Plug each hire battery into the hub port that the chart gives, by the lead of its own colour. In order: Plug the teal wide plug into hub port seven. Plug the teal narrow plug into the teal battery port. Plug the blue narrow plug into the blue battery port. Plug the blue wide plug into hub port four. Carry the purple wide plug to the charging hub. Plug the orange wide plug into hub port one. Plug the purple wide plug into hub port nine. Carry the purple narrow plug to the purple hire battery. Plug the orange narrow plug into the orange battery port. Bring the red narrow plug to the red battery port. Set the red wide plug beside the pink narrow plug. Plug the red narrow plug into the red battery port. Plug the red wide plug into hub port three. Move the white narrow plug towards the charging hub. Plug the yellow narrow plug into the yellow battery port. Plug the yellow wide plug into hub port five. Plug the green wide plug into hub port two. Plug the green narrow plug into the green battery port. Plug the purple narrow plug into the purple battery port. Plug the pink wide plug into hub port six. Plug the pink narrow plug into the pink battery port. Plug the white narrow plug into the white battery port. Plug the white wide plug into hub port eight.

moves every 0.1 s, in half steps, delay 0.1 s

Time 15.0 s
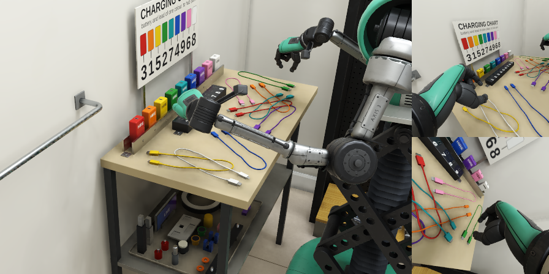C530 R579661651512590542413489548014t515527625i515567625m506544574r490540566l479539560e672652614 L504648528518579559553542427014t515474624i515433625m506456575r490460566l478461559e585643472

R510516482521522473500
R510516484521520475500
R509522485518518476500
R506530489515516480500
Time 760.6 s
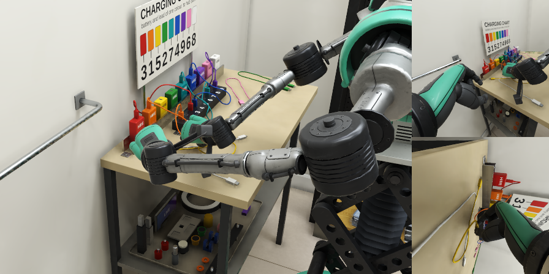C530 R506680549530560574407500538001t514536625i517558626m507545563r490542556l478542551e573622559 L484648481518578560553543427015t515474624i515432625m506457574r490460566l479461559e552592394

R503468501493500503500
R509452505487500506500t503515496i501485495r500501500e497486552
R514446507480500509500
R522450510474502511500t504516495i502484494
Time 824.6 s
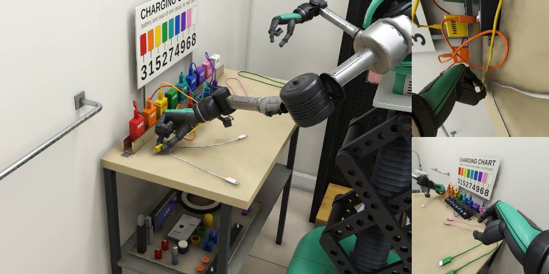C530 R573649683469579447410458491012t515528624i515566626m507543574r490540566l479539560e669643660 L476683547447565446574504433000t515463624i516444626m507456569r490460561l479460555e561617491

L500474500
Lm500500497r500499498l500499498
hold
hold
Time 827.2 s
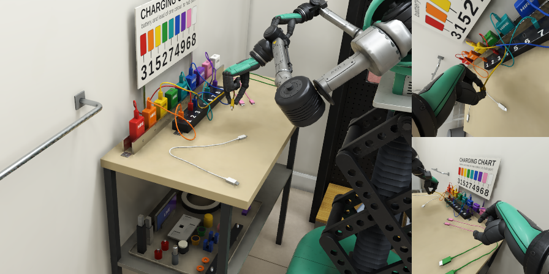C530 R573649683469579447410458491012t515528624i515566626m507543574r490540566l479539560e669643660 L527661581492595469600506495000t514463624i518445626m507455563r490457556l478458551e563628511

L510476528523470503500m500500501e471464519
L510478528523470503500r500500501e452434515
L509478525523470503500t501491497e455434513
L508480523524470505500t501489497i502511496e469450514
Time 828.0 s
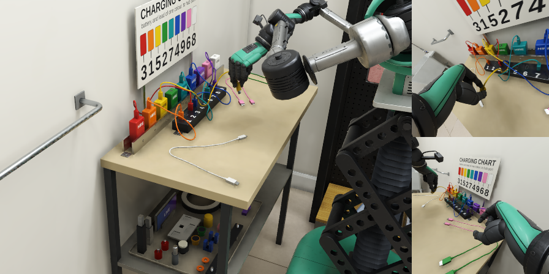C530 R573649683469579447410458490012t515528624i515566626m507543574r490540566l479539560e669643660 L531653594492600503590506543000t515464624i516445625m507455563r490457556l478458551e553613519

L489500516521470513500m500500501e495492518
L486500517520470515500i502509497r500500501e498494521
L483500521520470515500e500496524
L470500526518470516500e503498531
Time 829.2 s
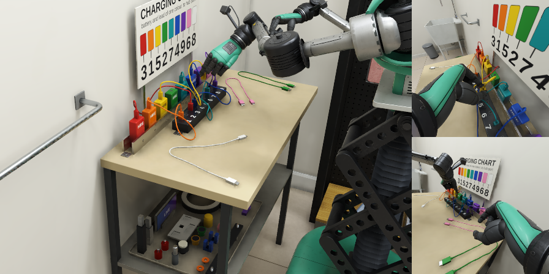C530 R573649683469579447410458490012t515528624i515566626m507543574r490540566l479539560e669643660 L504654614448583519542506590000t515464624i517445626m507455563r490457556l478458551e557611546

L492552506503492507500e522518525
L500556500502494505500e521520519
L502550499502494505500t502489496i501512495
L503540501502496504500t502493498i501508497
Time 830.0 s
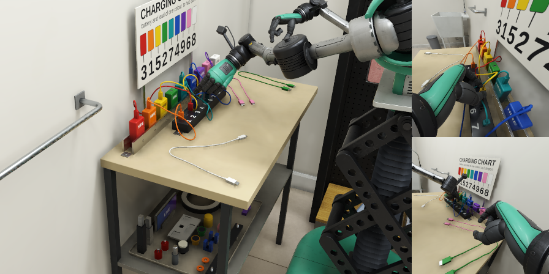C530 R573649683469579447410458491012t515528624i515566626m507543574r490540566l479539560e669643660 L501670616439578517533505594000t515464624i516445625m507455563r490457556l478458551e565616554

hold
hold
hold
hold
hold
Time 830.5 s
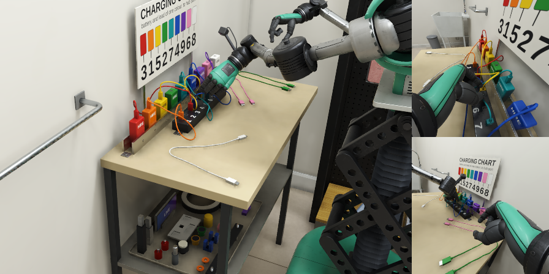C530 R573649683469579447410458491012t515528624i515566626m507543574r490540566l479539560e669643660 L503670615440578517533505594000t515465624i516445625m507455564r490457556l478458551e564617553

hold
L499508498511500500500t501491497i502509497
L498516496519502498500m500500499
L500518496514502498500
L501512497
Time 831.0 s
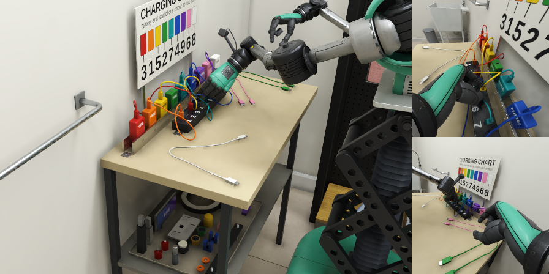C530 R573649683469579447410458491012t515528624i515566626m507543574r490540566l479539560e669643660 L502673615440577524534497594000t515464624i517445626m507455563r490457556l478458551e564618550

L500508500
L500508500
L501510502t501489497i501511496
L500510500500500500500t501487496i501513495
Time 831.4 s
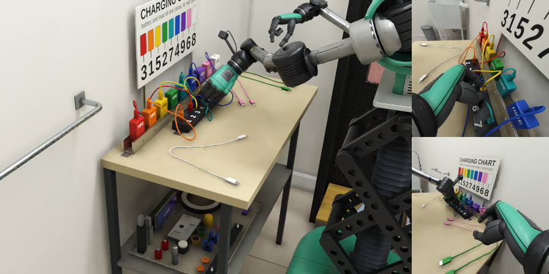C530 R573649683469579447410458491012t515528624i515566626m507543574r490540566l479539560e669643660 L503674615440576524534496594000t515464624i517445626m507455563r490457556l478458551e564619549

Lt501485495i502515494
Lt501483494i503517493
Lt502481493i504519492
Li503520491
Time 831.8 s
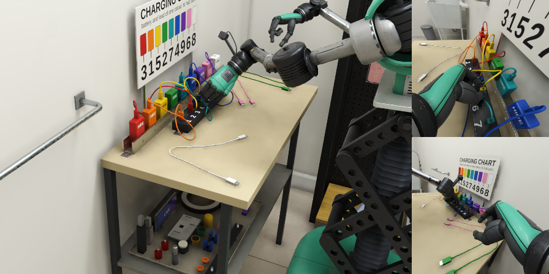C530 R573649683469579447410458490012t515528624i515566626m507543574r490540566l479539560e669643660 L503674615440576525534496594000t515464624i517445625m507455563r490457556l478458551e564619549

Lt502480493
hold
hold
hold
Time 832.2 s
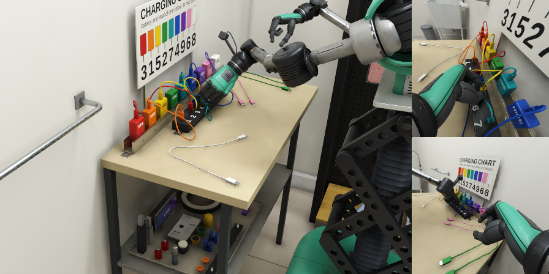C530 R573649683469579447410458491012t515528624i515566626m507543574r490540566l479539560e669643660 L503674615440576525534496594000t516463624i518446626m507455563r490457556l478458551e564619549

L499508498t503470486i504530484m500500501
L499510498t505460477i507539474
L499512498t505459476i507540473
Lm500500499
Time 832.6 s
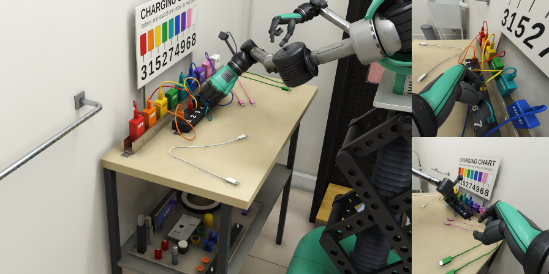C530 R573649683469579447410458490012t515528624i515566626m507543574r490540566l479539560e669643660 L503675615440576525534496594000t516463624i517446625m507455563r490457556l478458551e564619549

Li509540473
L499510498
hold
hold
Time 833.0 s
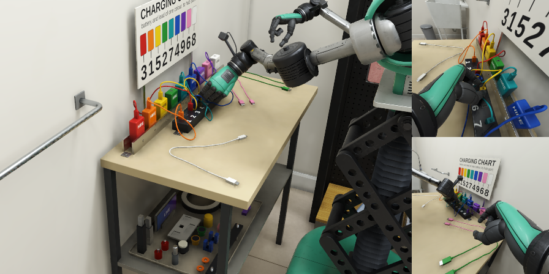C530 R573649683469579447410458491012t515528624i515566626m507543574r490540566l479539560e669643660 L502675615440576525534496594000t515462624i516445625m507455563r490457556l478458551e564620549

hold
L500512500
hold
L502514499
L502514499
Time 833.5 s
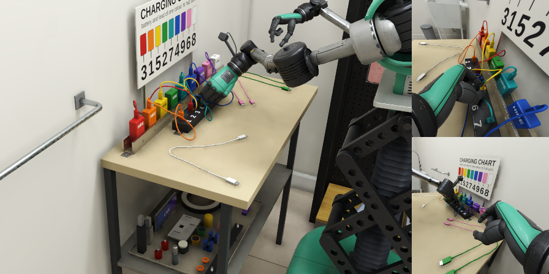C530 R573649683469579447410458490012t515528624i515566626m507543574r490540566l479539560e669643660 L502675615440576525534496594000t515462624i516445625m507455563r490457556l478458551e564620550

hold
hold
hold
hold
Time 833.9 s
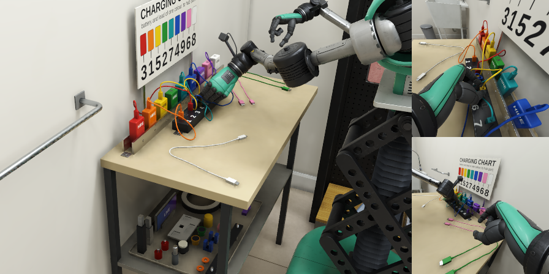C530 R573649683469579447410458490012t515528624i515566626m507543574r490540566l479539560e669643660 L503675615439576525534496594000t515462624i516445625m507455563r490457556l478458551e565620550

hold
L500514500
L500516500
L500518500
hold
L500518500
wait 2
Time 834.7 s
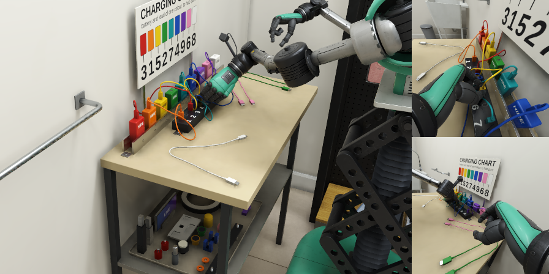C530 R574648683469579447410458490012t515528624i515566626m507543574r490540566l479539560e669643660 L503676615439575525534496594000t516462623i516445625m507455563r490457556l478458551e565620550

hold
hold
L499520498
L499522498
L498524501
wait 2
L499524498
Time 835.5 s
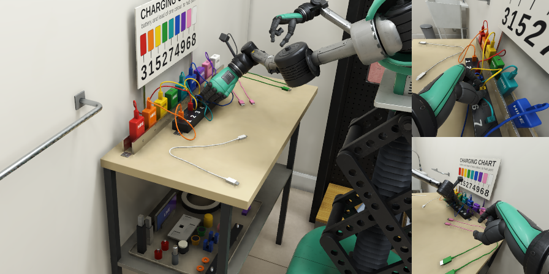C530 R574648683469579447410458490012t515528624i515566626m507543574r490540566l479539560e669643660 L503676615439575525534497594000t516462623i517445625m507455563r490457556l478458551e565620551

hold
L497526499
hold
hold
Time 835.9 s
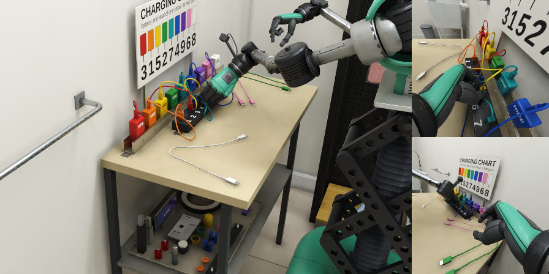C530 R574648683469579447410458490012t515528624i515566626m507543574r490540566l479539560e669643660 L503676615439575525534496594000t516462623i517445625m507455563r490457556l478458551e565620550

hold
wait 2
L500512500
L503500501
L503496501
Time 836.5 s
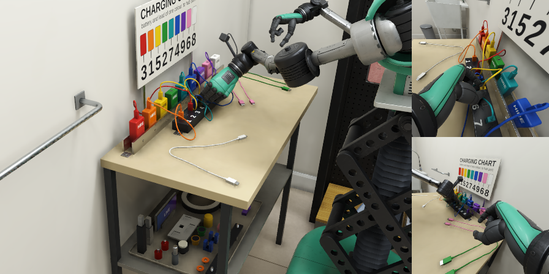C530 R574649683469579447410458491012t515528624i515566626m507543574r490540566l479539560e669643660 L503676615439576525534496594000t516461623i516445626m507455563r490457556l478458551e565620550

L503494501
hold
hold
hold
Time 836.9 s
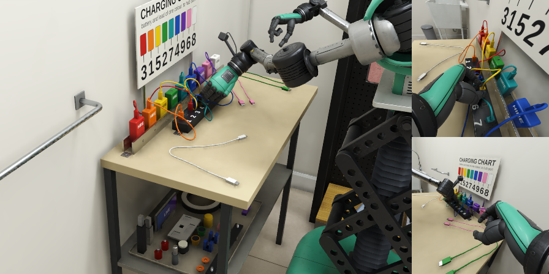C530 R573649683469579447410458491012t515528624i515566626m507543574r490540566l479539560e668643660 L503675615440576524534496594000t514461623i516445626m507455562r490457556l478458551e565620550

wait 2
Lt506464480i509538476m500500501
L504496500t503480491i504522489m500500504r500502504l500500502
Lt501500499i500500498m499501508r500504506l501503505
Lt501508501i499492500m499501509r500501505l501503507
Lt500509501i498492500r500500503
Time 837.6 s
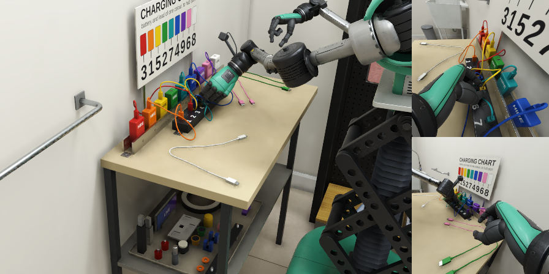C530 R573649683469579447410458490012t515528624i515566626m507543574r490540566l479539560e669643660 L503675615440576524534496594000t515462623i517444625m507456567r490459560l478459553e565620550

Lt500509501i498493500m500501504r500500502l500500504
Lt500506501i499497500m500500502r500500502
Li500499500r500500502
L499500498t501500500r500500503
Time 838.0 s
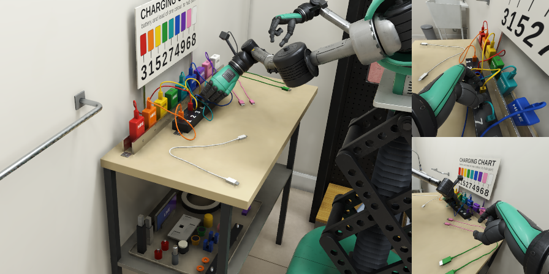C530 R573649683469579447410458491012t515528624i515566626m507543574r490540566l479539560e669643660 L503675615440576525534496594010t515471624i515436625m506457574r490460563l478461559e565620550

Lt501492499i501505499m500500499r500500501l501500499
L504496498t501486497i501510497m500500497r500500497l501500497
L505492498t501483495i502514495r500500497e491494495
L508482494t500490497i501509497m500500497r500500497l501500497
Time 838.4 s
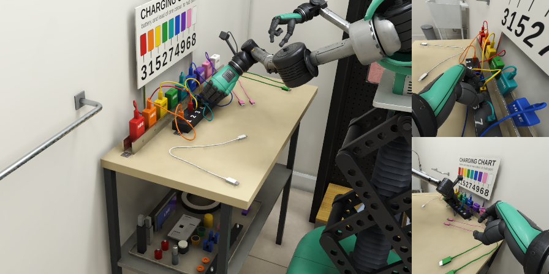C530 R573649683469579447410458491012t515528624i515566626m507543574r490540566l479539560e669643660 L504674615440576524534496594001t516465623i516441624m506456573r490460565l479461558e564620549

L515470494t500501500i500500501m500500497r500500497l501500498
L524456490t500506502i499495502m500500497l500500498
L529446487t499510503i498491503m500501504r500500504l500500503
L533438486i499494501m500501504
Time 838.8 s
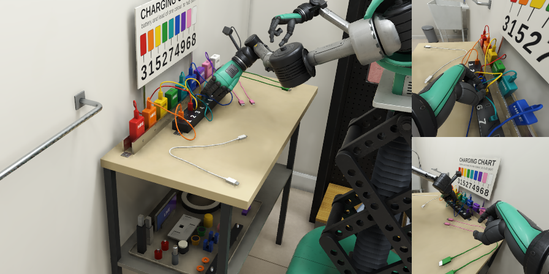C530 R573649683469579447410458491012t515528624i515566626m507543574r490540566l479539560e668643660 L507669614440576525534496594000t516462623i516442624m506456569r490460561l479461555e561619546

L537432484r500499504l500500503e482484475
L535436485m500499502r500500502l500500502e485484480
L526450491e478466490
L515472494e476458495
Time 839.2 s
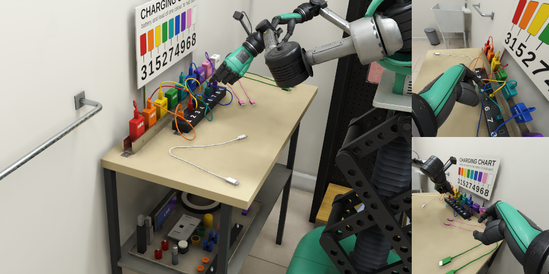C530 R573649683469579447410458490012t515528624i515566626m507543574r490540566l479539560e669643660 L514655611440576525534496594007t515469625i515437625m506457573r490460566l479461559e558616540

L505488496e485468500
hold
hold
hold
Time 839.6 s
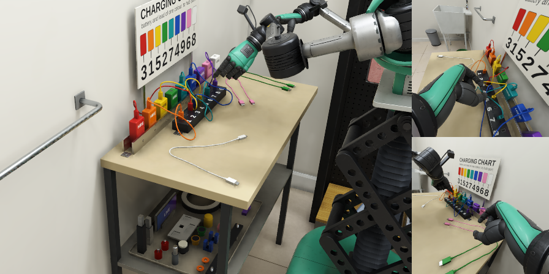C530 R573649683469579447410458490012t515528624i515566626m507543574r490540566l479539560e669643660 L516651610440576525534496594008t515469625i515436625m506456574r490460566l479461560e555610540

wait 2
L503502501498502496500
L504506500499504492500
L507512501498508486500
L512516501495512478500e503514492
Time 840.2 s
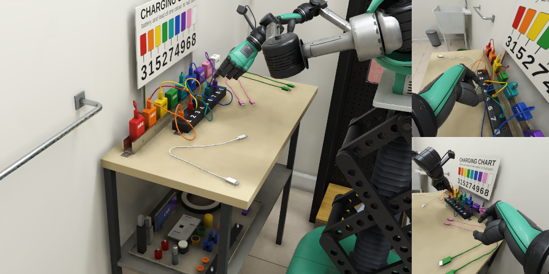C530 R573649683469579447410458491012t515528624i515566626m507543574r490540566l479539560e669643660 L517652610443578525535496594008t515469625i515436625m506456574r490460566l479461560e555610539

L514520503494516472500e507520490
L517524504494520467500e505522487
L519524505495526463500e506522484
L524526505498532460500e507526482
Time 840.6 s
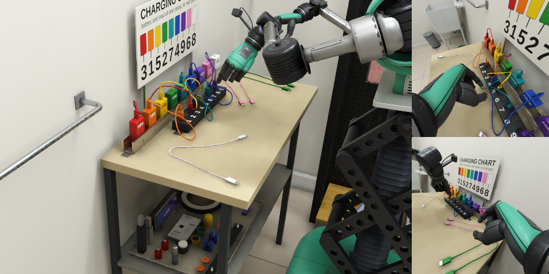C530 R573649683469579447410458491012t515528624i515566626m507543574r490540566l479539560e669643660 L520657611462588527544492589008t515469625i515436625m506456574r490460566l479461560e556613537

L527522506501536458500e510524478
L528522503502540455500e512528477
L527518501507544456500e513530475
L526514500511548456500e514532472
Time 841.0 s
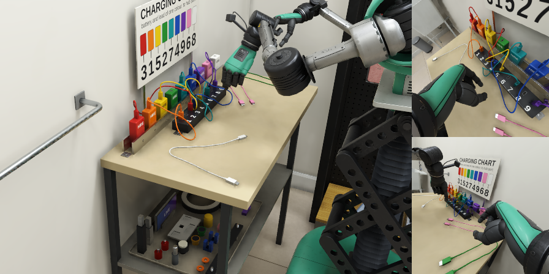C530 R573648683469579447410458490012t515528624i515566626m507543574r490540566l479539560e669643660 L527662612498595532561476576008t515469625i515436625m506456574r490460566l479461560e558619533

L524506496516552458500e517532469
L525502491522554460500e519534468
L522496486528556464500e522536466
L515490480535556469500e526536465
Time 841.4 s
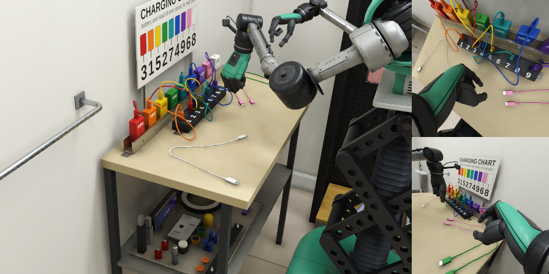C530 R573649683469579447410458491012t515528624i515566626m507543574r490540566l479539560e669643660 L534664612539585535572448546008t515469625i515436625m506456574r490460566l479461560e561626527

L508486473540556476500e528534464
L499484463545554483500e531532460
L491482456549550492500e532532460
L485480450553546501500e534530459
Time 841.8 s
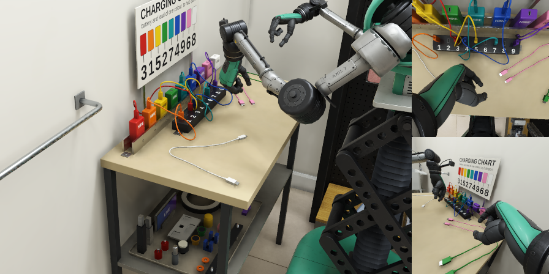C530 R573649683469579447410458491012t515528624i515566626m507543574r490540566l479539560e669643660 L537660606568565534570428499008t515469625i515436625m506456574r490460566l479461560e567633519

L479482442552542510500e534528457
L473482433552538519500e534524457
L470484426551532526500e536522458
L467484420549526531500e537518460
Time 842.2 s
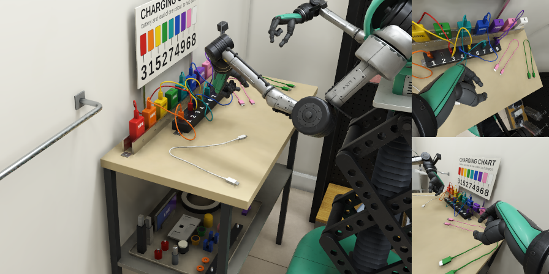C530 R573649683469579447410458491012t515528624i515566626m507543574r490540566l479539560e669643660 L533656594574557535566442452008t515469625i515436625m506456574r490460566l479461560e574639510

L466486419544522535500e537516460
L467488416539518540500e535512461
L467490416535512544500e534510463
L470488417530508544500e533508466
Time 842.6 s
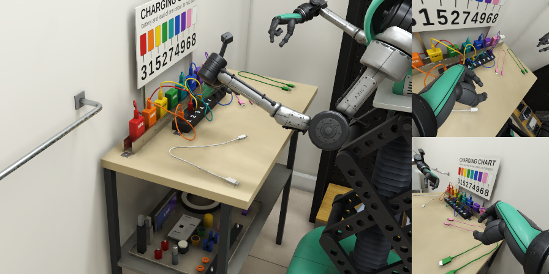C530 R573649683469579447410458491012t515528624i515566626m507543574r490540566l479539560e669643660 L525653577565563543567480428008t515469625i515436625m506456574r490460566l479461560e582642501

L471488419526506543500
L475490424521504543500
L478490429516502541500
L480490435512502538500
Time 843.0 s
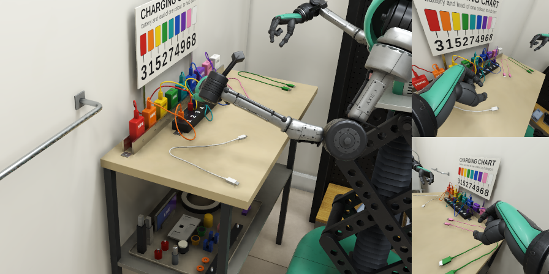C530 R573649683469579447410458491012t515528624i515566626m507543574r490540566l479539560e669643660 L518651560545572553564516425008t515469625i515436625m506456574r490460566l479461560e588644494

L483490442508500534500
L487492451506498528500
L489492461504500524500e513496481
L493492470502500519500
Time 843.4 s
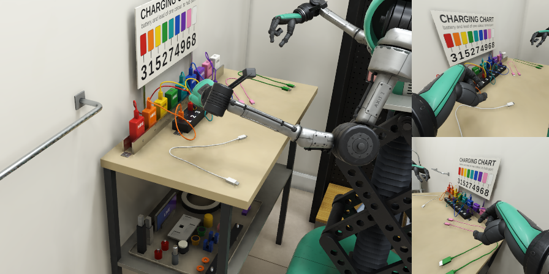C530 R573649683469579447410458491012t515528624i515566626m507543574r490540566l479539560e669643660 L514649549528577558558535427008t515469625i515436625m506456574r490460566l479461560e593644491

L495494478501498513500
L498498490
hold
hold
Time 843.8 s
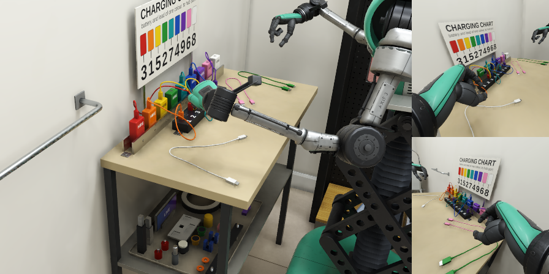C530 R573649683469579447410458490012t515528624i515566626m507543574r490540566l479539560e669643660 L512648543517578560554543428008t515469625i515436625m506456574r490460566l479461560e595644488

B500502500
B501512500
B501526500
B502538500
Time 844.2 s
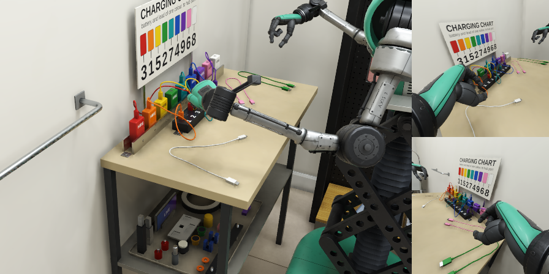C530 R572649682469578446410458491012t515528624i515566626m507543574r490540566l479539560e668643658 L511648541517579559554543427008t515469625i515436625m506456574r490460566l479461560e594644487

B502543500
B503542500
B502533500
B501519499
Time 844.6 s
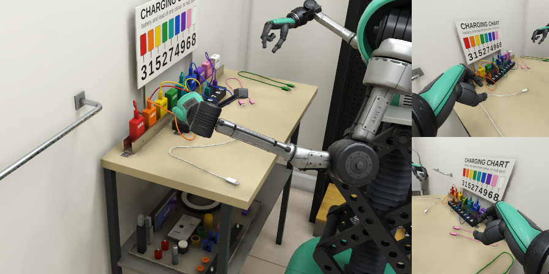C530 R563648664469579447410459490012t515528624i515566626m507543574r490540566l479539560e660643643 L502649523518578560554543428008t515469625i515436625m506456574r490460566l479461560e586644472

hold
hold
hold
hold
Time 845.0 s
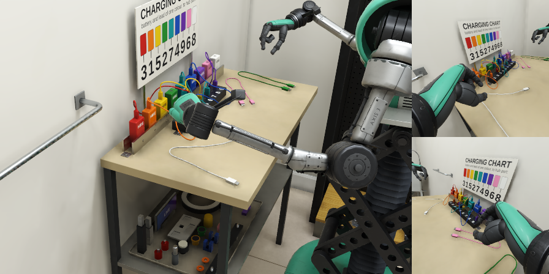C530 R563649662469579447410458491012t515528624i515566626m507543574r490540566l479539560e658643639 L502648522518578560554543428008t515469625i515436625m506456574r490460566l479461560e584644468

hold
hold
hold
hold
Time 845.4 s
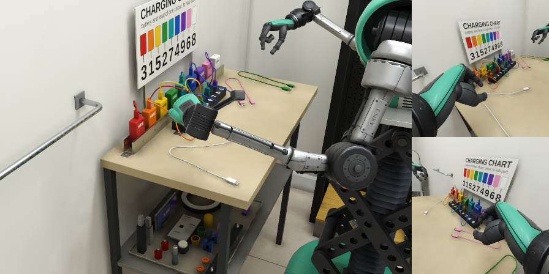C530 R563649662469579447410458491012t515528624i515566626m507543574r490540566l479539560e658643639 L501648522518578560554543428008t515469625i515436625m506456574r490460566l479461560e584644468

hold
hold
R500500496500502496500t500498500i500501500
R502504495497504488500
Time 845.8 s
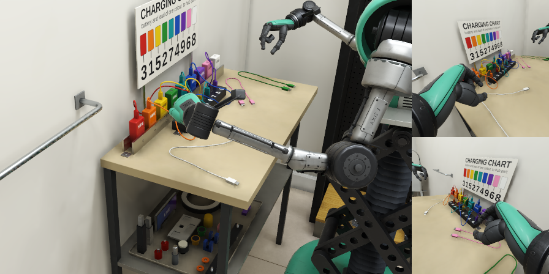C530 R563649662469579447409459491012t515528624i515566626m507543574r490540566l479539560e658643639 L502648522518578560554543428008t515469625i515436625m506456574r490460566l479461560e584644468

R505508491496508480500
R506510489495512474500
R506512484494514467500
R506512484494516466500
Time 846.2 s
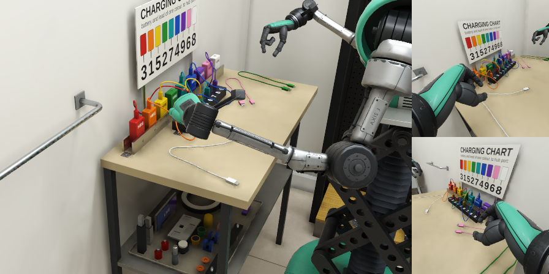C530 R564651660478581446404473498014t515526624i515567626m507544574r490540566l479539560e660642640 L502648522518578560554543428008t515469625i515436625m506456574r490460566l479461560e584644468

R508514483494518466500
R509516485494518467500
R510516487496520467500
R508516488497522469500
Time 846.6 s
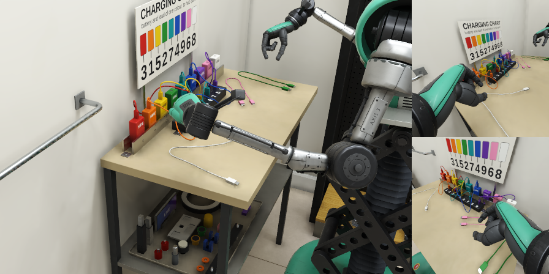C530 R566654657492582444401498512014t515526624i515567626m507544574r490540566l479539560e663641642 L502648522518578560554543428008t515469625i515436625m506456574r490460566l479461560e584644468

R508518488498522470500
R508518488498522470500
R509518490498526470500
R509518491500528471500
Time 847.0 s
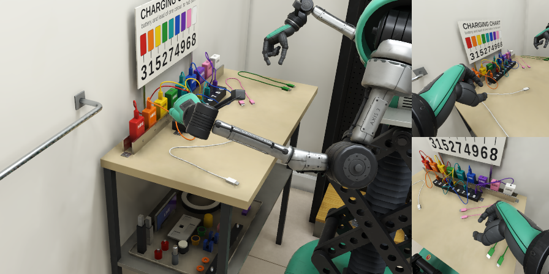C530 R568658654500582443406520528014t515526624i515567626m507544574r490540566l479539560e664639643 L502648522518578560554543428008t515469625i515436625m506456574r490460566l479461560e584644468

R510518493502528475500
R510518493502528475500
R510516493503530477500
R509514496506530478500
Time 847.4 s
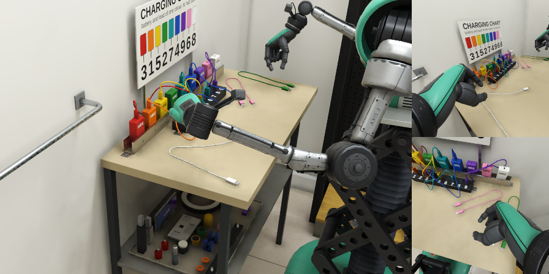C530 R571662653504582443420536547014t515526624i515567626m507544574r490540566l479539560e665639644 L502648522518578560554543428008t515469625i515436625m506456574r490460566l479461560e584644468

R510510498506532480500
R509508500507532482500
R509508500508532483500
R509508500508534483500
